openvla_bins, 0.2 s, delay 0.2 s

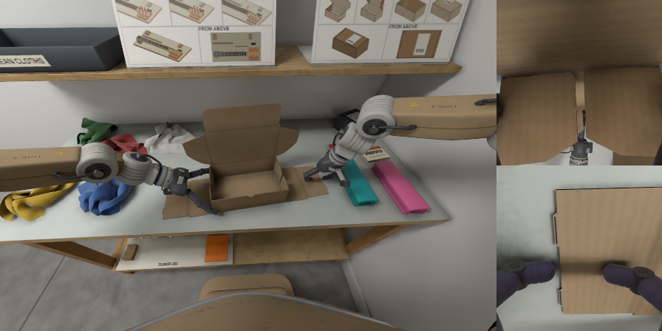R 258 54 624, -8 53 85, -99 8 -14, 39, tips 0 -28 130, 0 28 130. L -116 83 561, 75 32 57, -15 -77 63, 126, tips 0 82 142, 0 -78 144. Base. Head -3 49. Camera 1307, 0 -66 -76

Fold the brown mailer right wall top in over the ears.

126 126 126 124 109 144 82 128 128 128 128 128 128 128 128 128 128 128 128 255 128 129 127 128 126 126 128 128 128 128 128
